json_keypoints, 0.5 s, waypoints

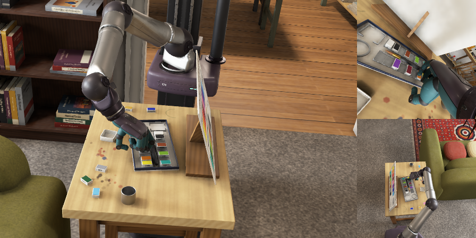R 641 -44 26, 9 1 -100, -10 99 0, 21, tips 17 22 107, 17 72 108, 6 44 74, -10 40 66, -21 40 59. Base. Camera 1713 167 818, -85 -7 -52, -13 99 9
{"arm": {"points": [629.6, -45.6, 145.7, 642.9, -64.6, 26.1, 638.6, -23.5, 26.3], "thumb": [16.9, 21.6, 106.5], "index": [16.5, 72.4, 108.0], "middle": [6.3, 43.5, 74.4], "ring": [-9.7, 40.4, 65.7], "little": [-21.4, 39.8, 58.7]}, "base": [0.0, 0.0, 0.000]}

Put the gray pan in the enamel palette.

{"arm": {"points": [693.5, -120.8, 139.0, 715.3, -143.5, 21.3, 719.5, -102.3, 21.4], "thumb": [16.9, 21.6, 106.3], "index": [16.3, 72.4, 107.9], "middle": [6.4, 43.6, 74.2], "ring": [-9.7, 40.5, 66.2], "little": [-21.4, 38.8, 59.4]}}
